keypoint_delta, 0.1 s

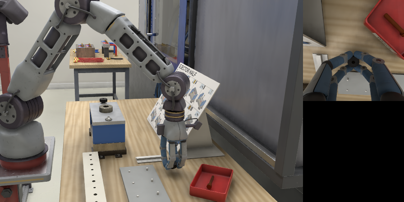R 77 472 930, 0 100 0, 32 0 -95, 1, tips 19 -9 146, 18 8 146, -18 7 146, -18 -8 146. Base. Camera 1353, 1 28 96, 100 -2 0

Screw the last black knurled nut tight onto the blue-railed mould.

R500477500501500496499500504t500508496i500487494m500486494r500513494 B500500500
